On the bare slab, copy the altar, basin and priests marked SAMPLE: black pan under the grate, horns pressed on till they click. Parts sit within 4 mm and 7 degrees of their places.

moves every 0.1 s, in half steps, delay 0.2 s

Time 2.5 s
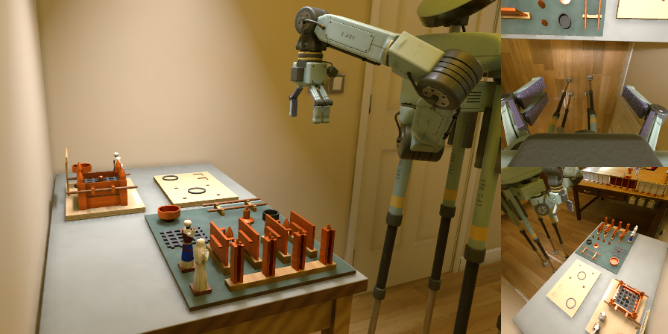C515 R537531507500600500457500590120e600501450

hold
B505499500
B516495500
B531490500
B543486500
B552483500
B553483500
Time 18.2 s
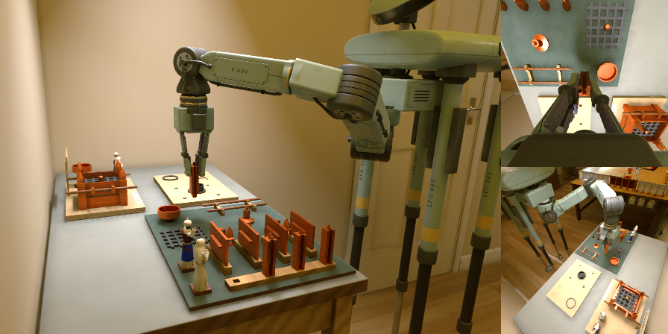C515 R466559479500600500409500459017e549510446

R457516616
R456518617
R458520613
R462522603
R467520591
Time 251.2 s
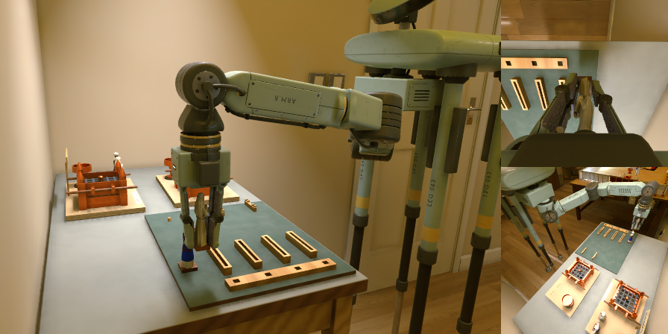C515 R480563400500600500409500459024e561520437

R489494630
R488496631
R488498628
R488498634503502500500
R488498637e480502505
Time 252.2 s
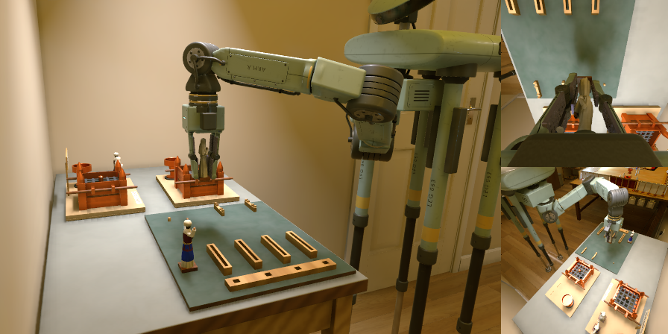C515 R473556468500600499409500460024e560509442

R488498634
R488496631
R489496633e425506545
R488498628e420514549
R487498630e426502561
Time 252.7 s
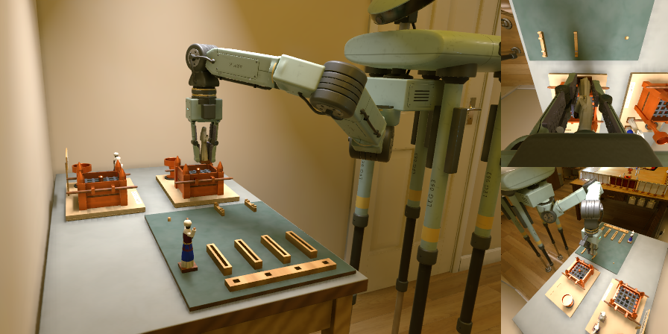C515 R470555503500600500409500460024e544508450

R488496628500502500500
R489496633
R487500630
R488514620e436520575
R492534606e439540567
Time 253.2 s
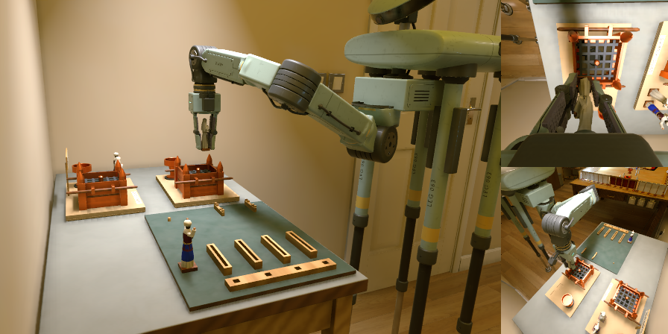C515 R466554539501600499408500460024e524508468

R493562572
R496580537
R498588515
R498586507
R498568504
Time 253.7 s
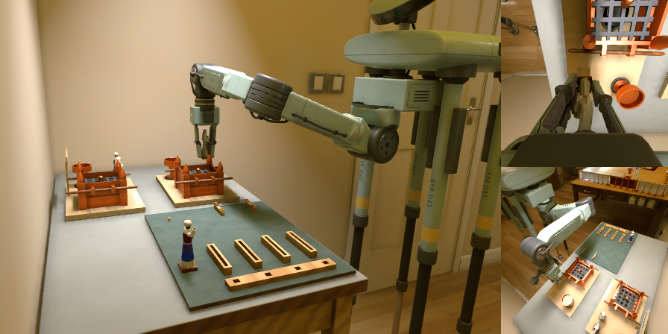C515 R464569560501600499408500460024e510515483

R501546501
R501524499
hold
hold
hold
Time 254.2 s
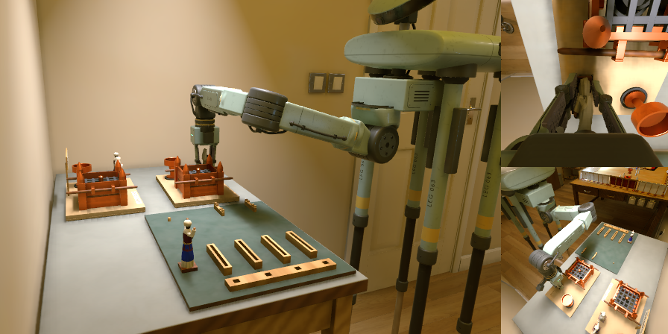C515 R464583561500600500408500460024e508523482

hold
R500504500
R499510501
R499512501
R500510500
R500506500
hold
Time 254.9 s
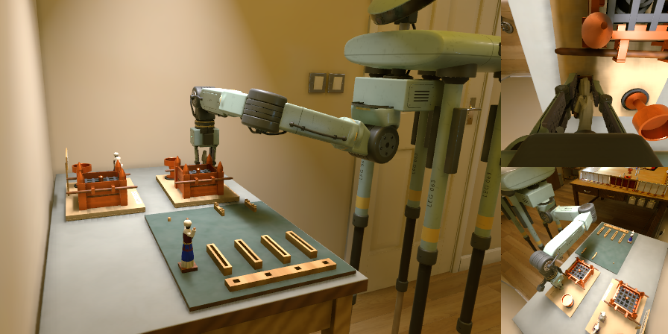C515 R464584561500600500408500460024e508523482

hold
R500502500500500500517
hold
hold
hold
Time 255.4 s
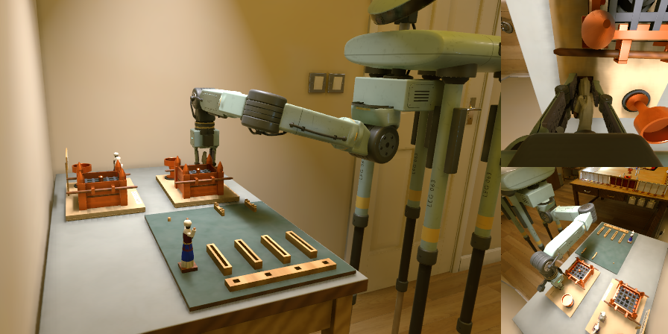C515 R464585561500600500408500461026e508524482

hold
hold
R500492500
R500478500
R500454500
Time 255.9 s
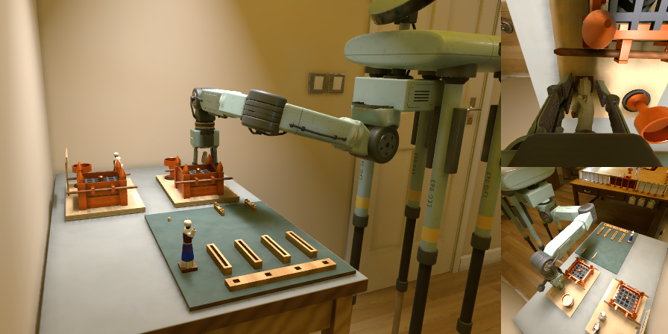C515 R464585561500600500408500461041e508524482

R500430500
R500416500
R500416500
R500414497
R500414492
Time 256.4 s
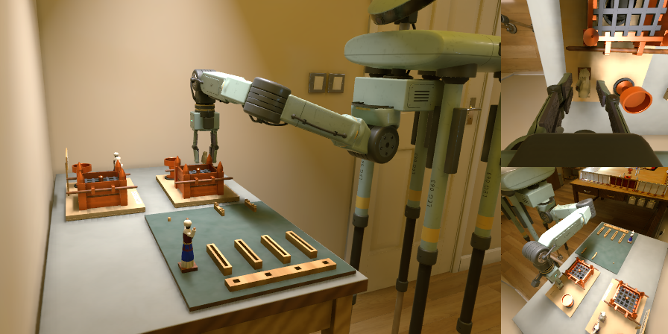C515 R464568561500600500408500461041e510517483

R501426466500500500504
R503446421
R504470387
R505486376500498500500
R506496374
